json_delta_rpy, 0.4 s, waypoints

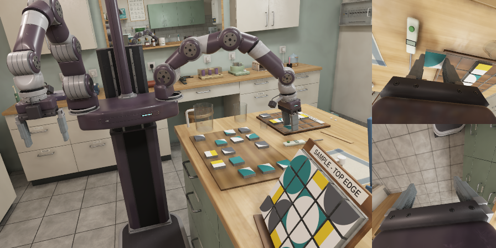R 424 -242 232, 0 0 -100, 0 100 0, 94. L 273 677 59, 0 14 -99, -100 -3 -1, 45. Base. Camera 1226 29 515, -92 18 -35, 22 97 -9

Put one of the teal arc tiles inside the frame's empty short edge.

{"right": {"position": {"x": 0.1, "y": -0.1, "z": 0.0}}, "left": {"position": {"x": -58.1, "y": 71.3, "z": -9.7}, "rotation": {"roll": 0.6, "pitch": 0.2, "yaw": -0.5}, "grip": 0.42}, "base": {"forward": -0.1, "left": 0.0, "turn_left": 0.0}}
